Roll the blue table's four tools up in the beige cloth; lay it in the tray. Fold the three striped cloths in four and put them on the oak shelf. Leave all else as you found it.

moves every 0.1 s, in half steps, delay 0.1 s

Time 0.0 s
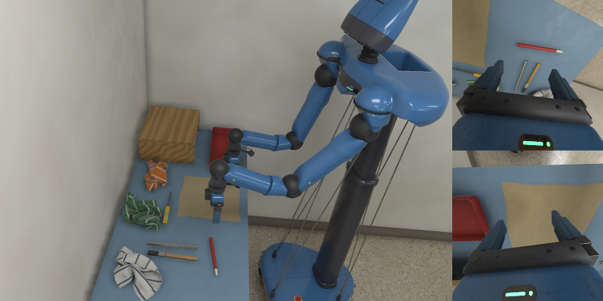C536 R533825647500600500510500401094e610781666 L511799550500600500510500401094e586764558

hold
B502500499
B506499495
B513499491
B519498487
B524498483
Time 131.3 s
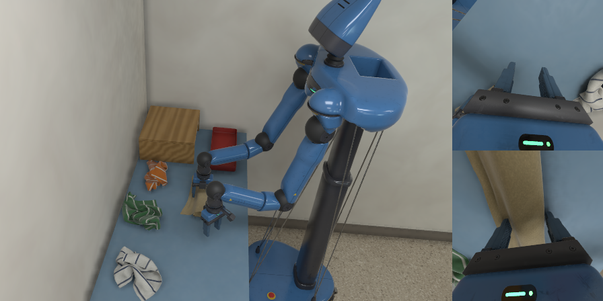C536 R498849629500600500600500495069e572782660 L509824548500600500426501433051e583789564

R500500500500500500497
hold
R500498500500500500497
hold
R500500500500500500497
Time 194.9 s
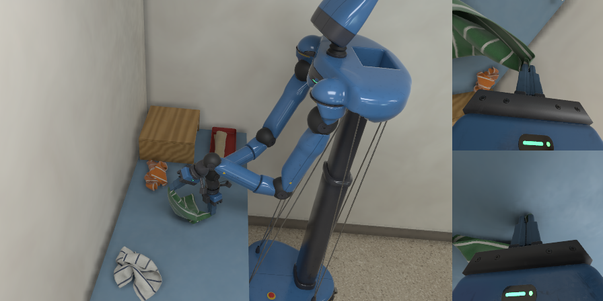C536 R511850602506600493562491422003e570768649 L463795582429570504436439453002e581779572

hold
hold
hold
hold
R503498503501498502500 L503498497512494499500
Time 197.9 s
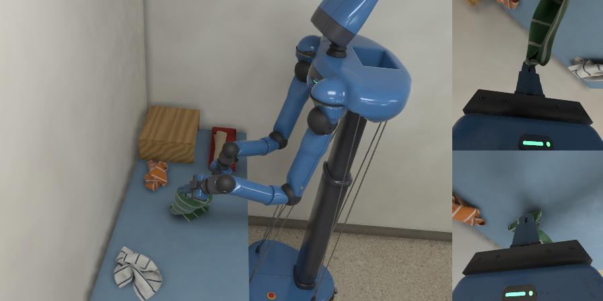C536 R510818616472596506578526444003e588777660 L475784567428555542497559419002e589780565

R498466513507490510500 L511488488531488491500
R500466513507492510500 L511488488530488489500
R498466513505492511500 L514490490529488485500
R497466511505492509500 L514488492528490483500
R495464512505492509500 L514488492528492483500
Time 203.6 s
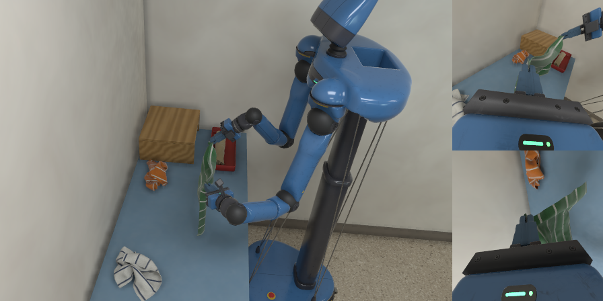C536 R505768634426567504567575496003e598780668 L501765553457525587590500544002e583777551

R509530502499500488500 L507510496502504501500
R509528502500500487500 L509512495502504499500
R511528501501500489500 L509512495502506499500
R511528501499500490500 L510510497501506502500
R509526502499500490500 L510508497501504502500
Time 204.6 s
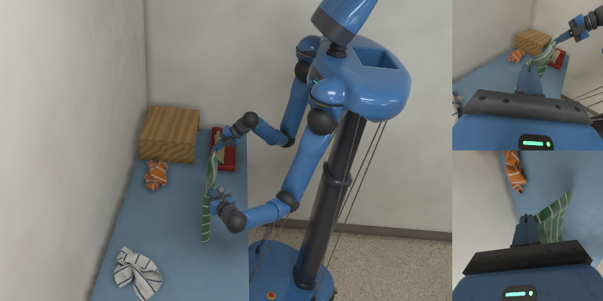C536 R509779634436577503577564495003e599781670 L504769551463522590592500538002e583777550

hold
hold
hold
hold
hold
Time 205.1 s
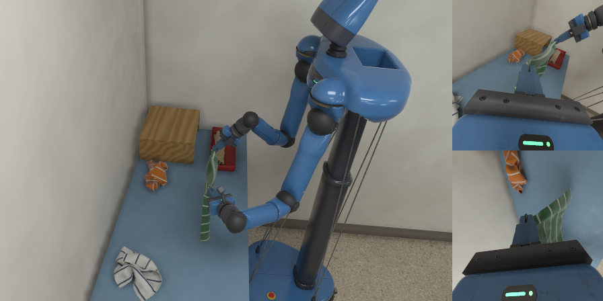C536 R509779634436577503577564495003e599781669 L504769551463522590592500538002e583777550

hold
hold
hold
hold
hold
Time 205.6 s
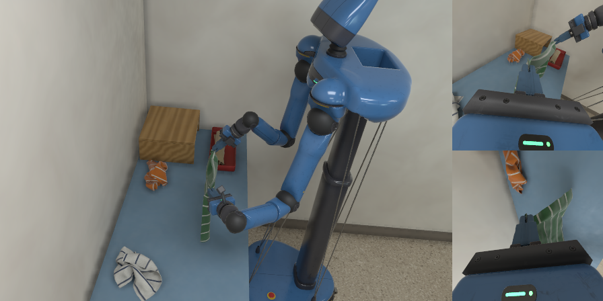C536 R509779634436577503577564495003e599781669 L504769551463522590592500538002e583777550

hold
hold
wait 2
R500498500e495508497 L500498500e497506497
Re490516493 Le494514495
Re485522490 Le494522495
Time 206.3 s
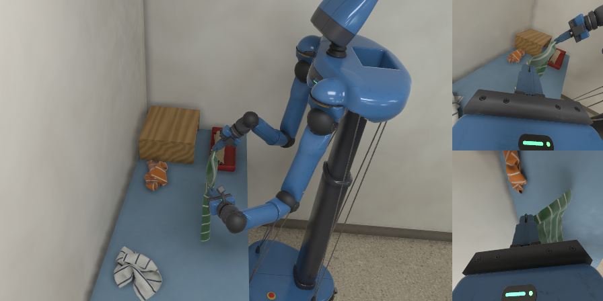C536 R509779634436577503577564495003e598782669 L504769551463522590592500538002e583779550

Re481524487 L500498500e494526493
Re479528485 Le491528492
Re477530484 Le491532490
Re473532481 Le489534491
Re472532481 Le488534489
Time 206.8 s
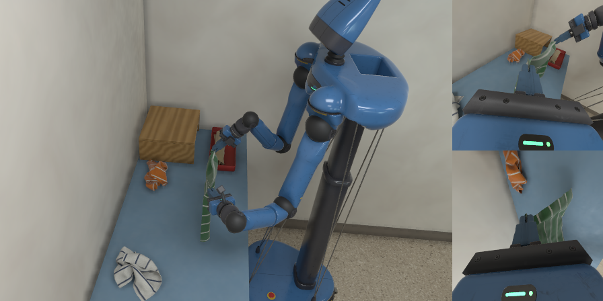C536 R509779634436577503577564495003e594789666 L504769551463522590592500538002e581785549

Re473530481 Le488532489
Re474526483 L500500500502502499500e489530491
Re477522484 Le489526491
Re481518487 Le491522492
R501500502e486514489 Le494516495
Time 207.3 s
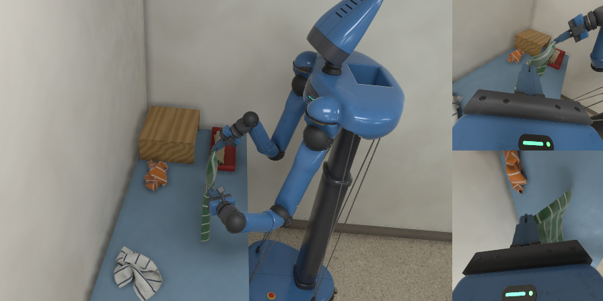C536 R508779634436577503577564495003e587796661 L504769551463522590593500537002e578794546

R502502501e492510494
hold
hold
hold
R500500500
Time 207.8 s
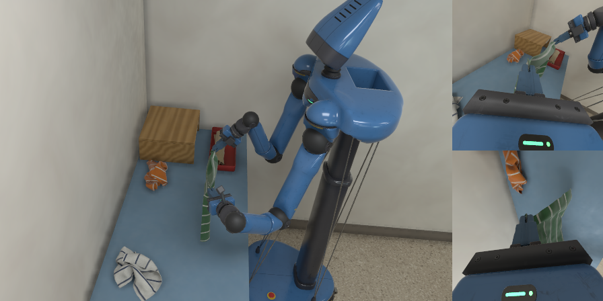C536 R509779634436577503577564495003e585799659 L504769551463522591593500537002e577796545

hold
R500502500 L500502500500498500500
R498512501 L496512499498496499500
R496522501501500498500 L489524497496494499500
R492528502 L484530496495492497500
R490530501499498498500 L482530497495492497500
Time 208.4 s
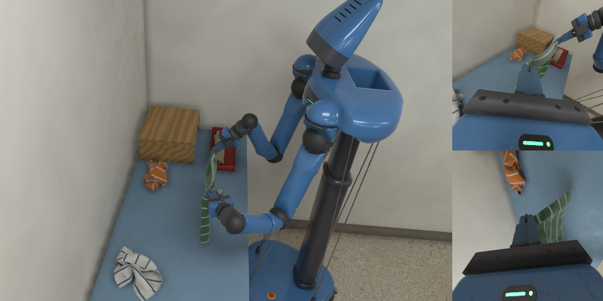C536 R508782634437577504577563495003e586799660 L502773551460524589591500541002e578797546

R487530500499498498500 L479532498495492497500
R484528501 L475532499495492497500
R482530501499500498500 L472534498497492497500
R478532502 L468536499497492497500
R471532500501500498500 L464536498497492497500
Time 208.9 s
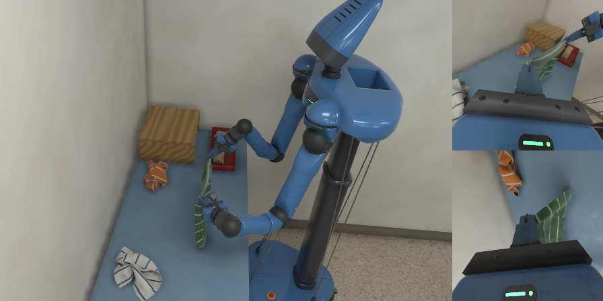C536 R503792635438579503578562496003e589800664 L494783550454529584588499548002e578797548

R465534500 L458536500496494499500
R460534499499500498500 L454538499496494499500
R458534500 L452540500497492497500
R456534500 L452538500497492497500
R456532500499500498500 L452538501496494499500
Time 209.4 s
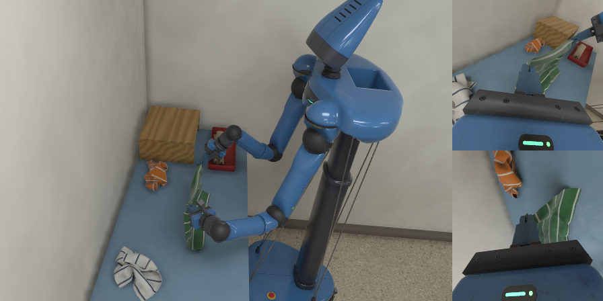C536 R491802635440580504580560496003e585800664 L482794550450532580585499553002e574796548

R459532502 L454536501496494499500
R461532501 L454536501497492497500
R463532501 L456536500498494499500
R463530502499500498500 L461534501498496499500
R465530502 L460532499498496499500
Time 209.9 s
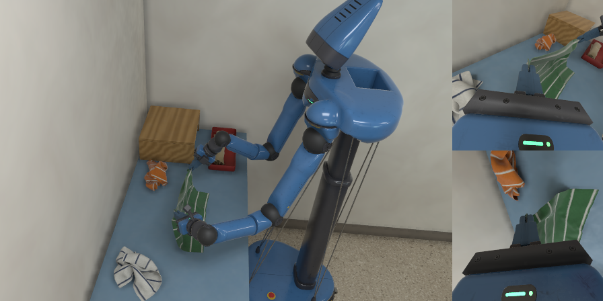C536 R481810635441580503580559496003e582798663 L470803551447535577583500556002e569794547

R465532500 L461534501498496499500
R465532500 L461532501498496499500
R465530502 L463532501498496499500
R465528502 L463532501498496499500
R465528502499500498500 L463532501498496499500
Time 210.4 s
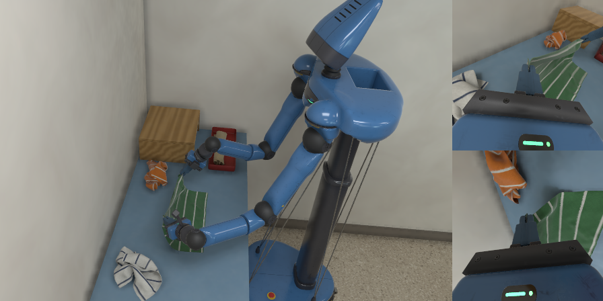C536 R471819635441581503581559496003e576796663 L459813551445537575581500559002e562790546

R467530501 L463530501498496499500
R467530501 L463530502498496499500
R467530501 L463530502498496499500
R465526502 L465530500498494501500
R465528502501500498500 L465530500
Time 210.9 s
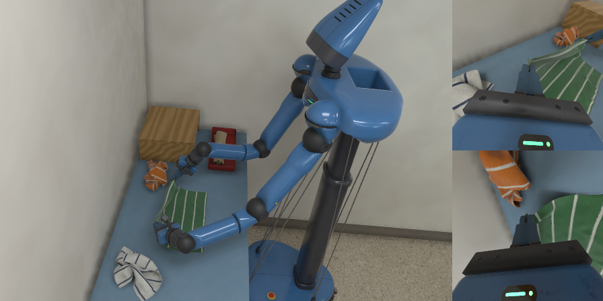C536 R460828636442581503581558495003e568792661 L448822551443539572578500562002e552783543

R469526501 L467528501498496499500
R482516501 L479516500
hold
hold
hold
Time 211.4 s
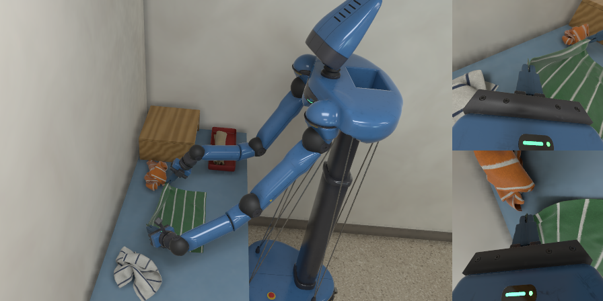C536 R456832636443582504582557496003e564790661 L443826551442540571577500563002e546778542

hold
hold
hold
hold
R508498500499500502500 L512498499493510510500
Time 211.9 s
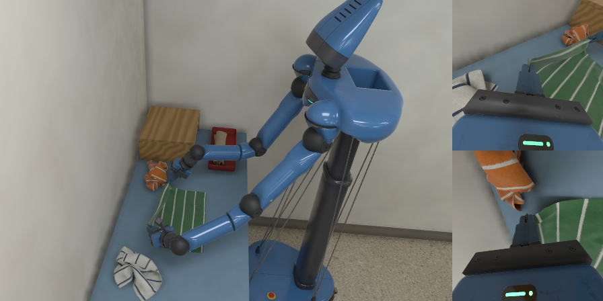C536 R456832636443582504582557496003e565790661 L443826551442540571577500563002e546778542

R515498500499500504500 L527498498487522520500
R517498501502500506500 L532498497486526523500
R519500501502500506500 L530498497484526523500
R519500501499500504500 L531500499484526523500
R517502501499500504500 L533502499484526523500
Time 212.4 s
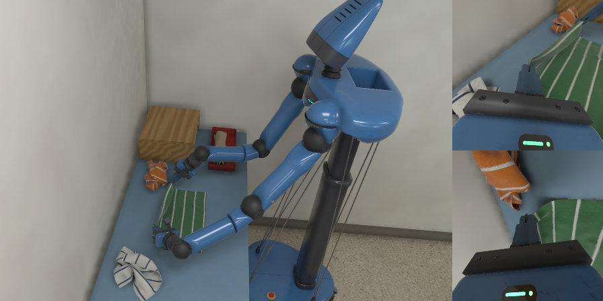C536 R460832636439579504579561496003e571794662 L451826551450539577587526543002e547778540

R517502501501500504500 L533502499484526523500
R519502501501500504500 L533502499484526523500
R521502500499500504500 L533502499484526523500
R521502500500500506500 L533502499484526523500
R521502500502500506500 L535504498484526523500
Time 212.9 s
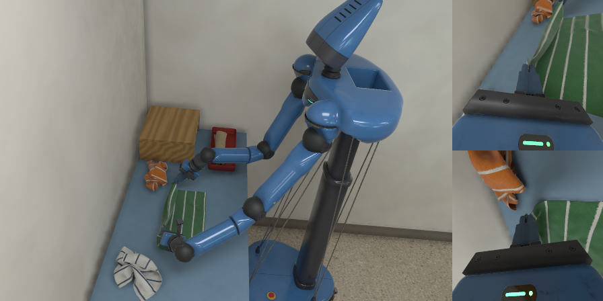C536 R465833636436577504577564496003e576796663 L459827550460541582586548518002e549779539

R523504500501500504500 L535506500484526523500
R525508499499500504500 L535508500484526523500
R525510501500500506500 L537512499484524523500
R525512501 L537514498484524523500
R525512499501498504500 L537518499484526523500
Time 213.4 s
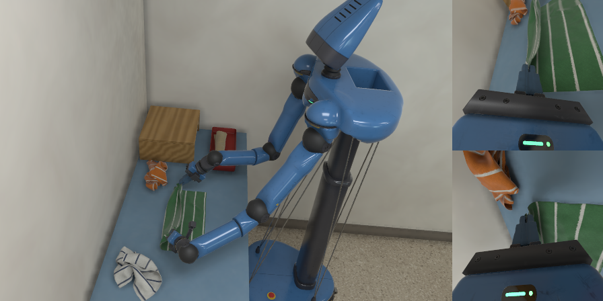C536 R471835636432574504573568496003e583799665 L469830550470546583573567489002e553782540

R525512499500498506500 L537518498484526523500
R525514501500500506500 L537520498484526523500
R525512499 L537520498484526523500
R525512499501500504500 L535518498486526523500
R523512500502500506500 L533518499485524521500
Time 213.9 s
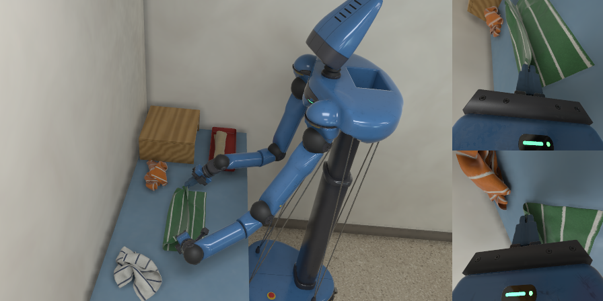C536 R478838636429571504571571496003e591802668 L479835549479553582550578462002e558786541

R521512500500500506500 L531516499487520519500
R519512501 L531516499489520518500
R520512498501500504500 L530518497487520519500
R520512498501500504500 L530518497487520519500
R518512499499500504500 L531518499489520518500
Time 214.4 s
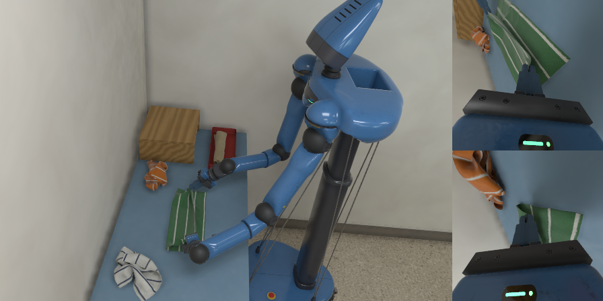C536 R484842635426567504567574497003e598803670 L488840549485560578526579444002e563790544

R518512499 L531520499488520516500
R519512501501500504500 L529520498486520517500
R516512499501500504500 L529520498487520519500
R516512499499500504500 L527518498489518518500
L516510499493512510500
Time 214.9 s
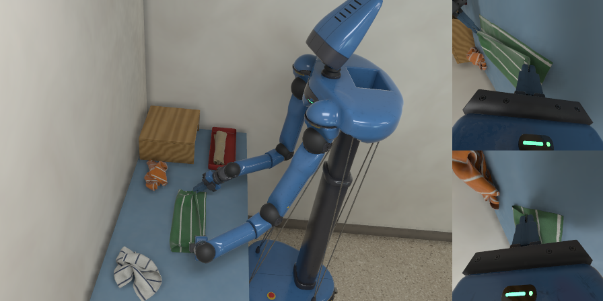C536 R489846635424564504564576497003e603804673 L497846548488567573499573432002e570795548

R502502501 L506502498
hold
hold
hold
hold
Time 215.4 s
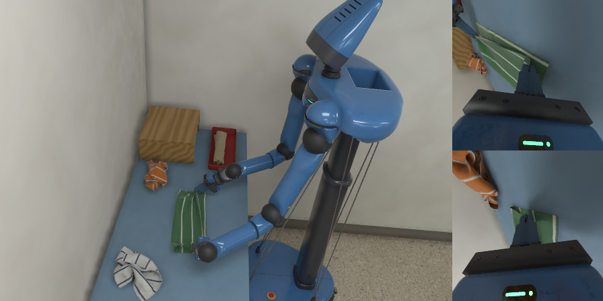C536 R490846635423564504564577497003e604804673 L497847548489568572496573431002e571795548

hold
hold
R501498502502500499510
R501498502502500499506
R500500500500500500510
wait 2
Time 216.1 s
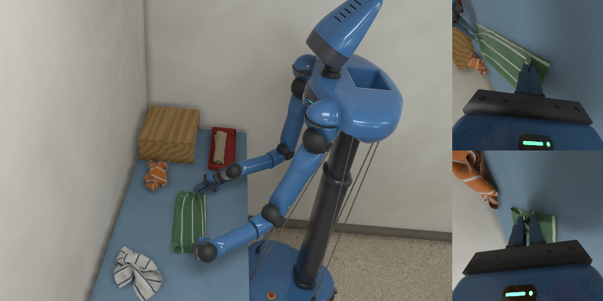C536 R490846635424564504564576497010e604804673 L497847548489568572496572431002e571795548

hold
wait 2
R504496501
R506494500500500500496
hold
R502498499
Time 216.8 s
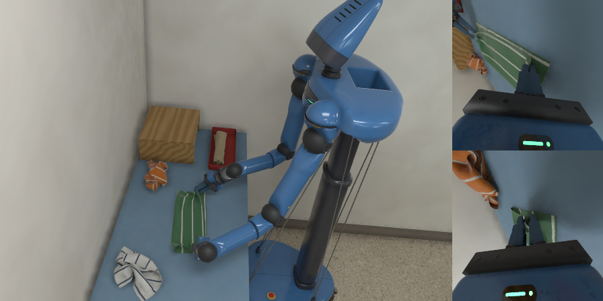C536 R491845635424564504564576497013e604804674 L497847548489568572496572431002e571795548

hold
hold
hold
R500498500500500500497
hold
R500500500500500500505
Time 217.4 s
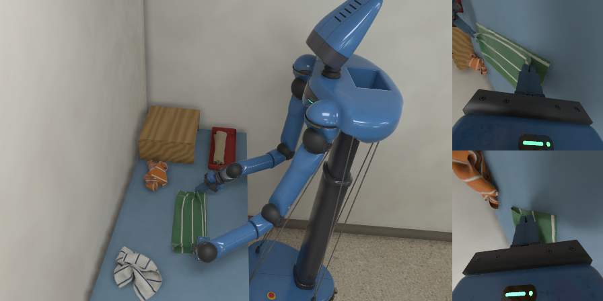C536 R491845635424564504564576497002e604804674 L497847548489568572496572431002e571795548

R500500500500500500497
hold
hold
R502500499500500500497
hold
hold
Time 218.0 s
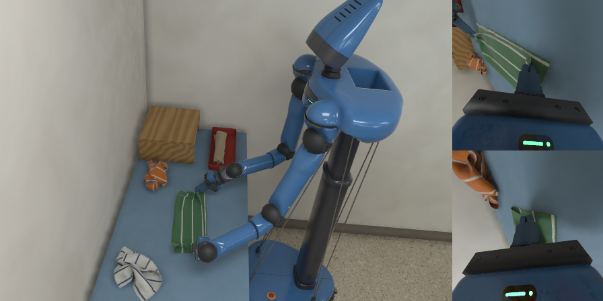C536 R491845635424565504564576497002e604804674 L497847548489568572496572431002e571795548

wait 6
R505498503
R509498503
R513500502
R513500502
R513500502
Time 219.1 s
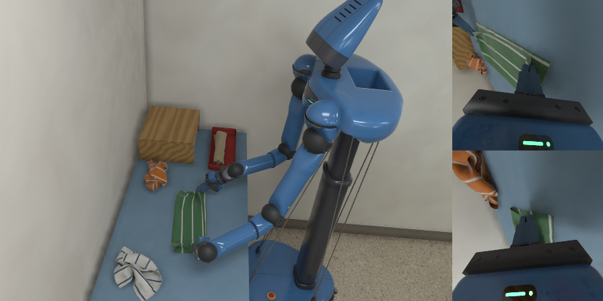C536 R493845636424565504565576497002e606804675 L497847548489568572496572431002e571795548

R515500502
R515500502
R515502502
R517502501
R517502501
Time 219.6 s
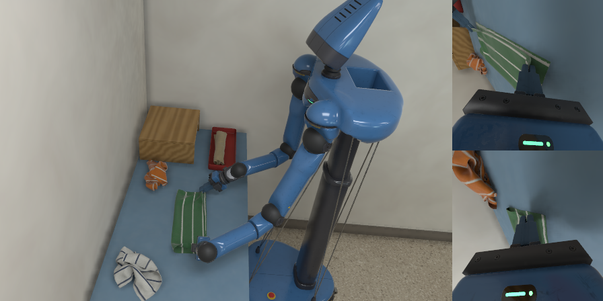C536 R497846636424565504564576497002e609804676 L497847548489568572496572431002e571795548

R511502501
hold
hold
R492496500500500500510 L500494508500500500510
R488490501500500500521 L500490515500500500521
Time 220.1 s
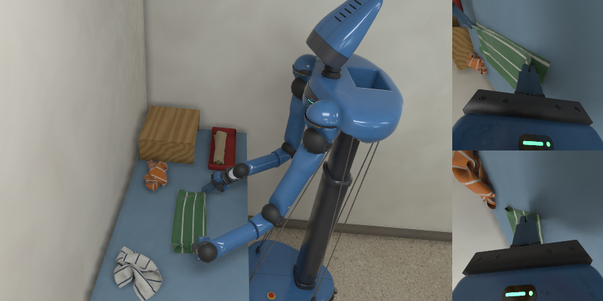C536 R499846636424565504564576497002e610804677 L497847548489568572496572431002e571795548

R490488501 L501490512
R494490500500500500533 L500490508500500500533
R496492501 L499492504
R498492501 L501494502
R504494499 L501494496
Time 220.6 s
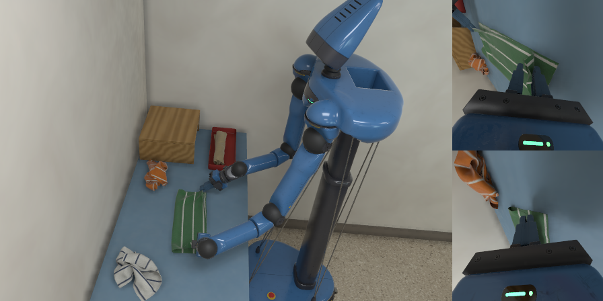C536 R497844636424565504564576497002e609804676 L497844551489568572497572431028e572796550

R510496499 L499496488
R518498499 L498496480
R527498498 L500496471
R533498499 L499498463
R535498498 L498498459
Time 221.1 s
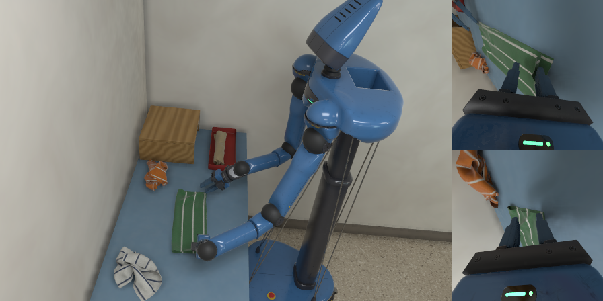C536 R500843636424565504564576497035e612804678 L497843546489568572497572431035e570795547

R522498498 L498498473
hold
hold
hold
hold
